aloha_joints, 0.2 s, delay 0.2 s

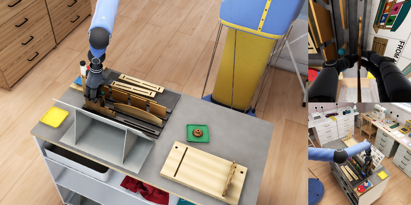R joints 102 47 -122 75 -69 5 116, 888 -558 973, 7 -12 -99, 100 4 6, 0, tips 0 -13 176, 15 9 177, -15 10 177. Torso joints 804. Base. Camera 1704 129 2095, -61 -27 -74, -44 90 3
[1.774, 0.826, -2.130, 1.314, -1.205, 0.090, 2.031, 0.00, 0.000, -0.013, 0.176, 0.015, 0.009, 0.177, -0.015, 0.010, 0.177, 0.804, 0.000, 0.000, 0.000]

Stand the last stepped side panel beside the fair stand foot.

[1.807, 0.831, -2.115, 1.327, -1.245, 0.096, 2.026, 0.00, 0.000, 0.006, 0.166, 0.015, -0.005, 0.171, -0.015, -0.005, 0.171, 0.804, 0.000, 0.000, 0.000]
